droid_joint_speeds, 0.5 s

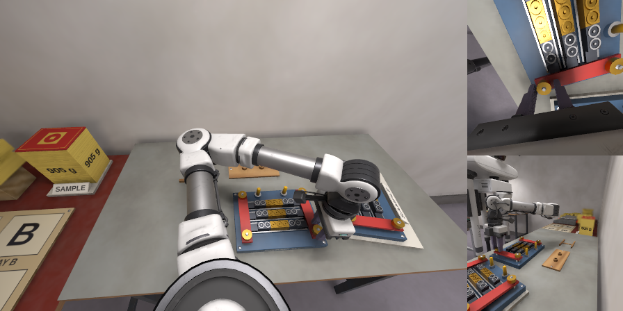R joints -10 88 82 137 85 97 154, 415 -277 57, 0 -1 -100, 98 -18 0, 34. Torso joints 609. Base. Camera 250 -12 553, 70 -11 -71, -15 -99 0

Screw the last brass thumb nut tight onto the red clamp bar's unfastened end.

[-0.01, 0.09, 0.03, 0.00, -0.04, -0.08, -2.18, 0.69, -0.002, 0.000, 0.000, 0.000]
